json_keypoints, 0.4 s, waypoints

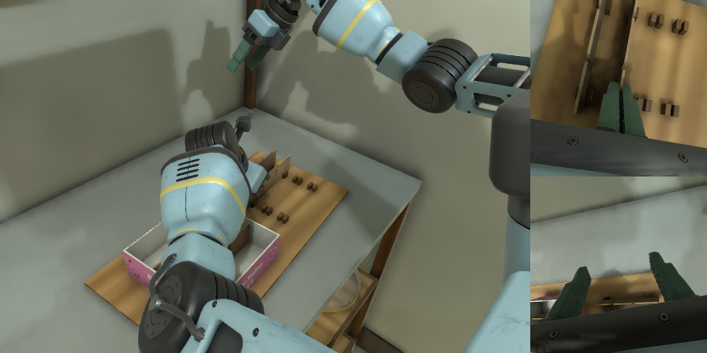R 736 -201 248, 42 33 -85, 25 -94 -24, 70. L 578 -95 52, 11 -58 -81, -98 -20 1, 2. Base. Camera 140 345 559, 54 -58 -61, -70 -71 6
{"right": {"points": [685.8, -239.9, 349.7, 724.3, -158.4, 258.6, 747.0, -242.8, 237.1]}, "left": {"points": [565.0, -25.4, 148.5, 567.4, -97.3, 51.8, 589.2, -92.8, 51.6]}, "base": [0.0, 0.0, 0.000]}

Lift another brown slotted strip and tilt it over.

{"left": {"points": [557.8, -7.9, 227.4, 568.1, -84.4, 134.9, 588.2, -81.3, 136.9]}}
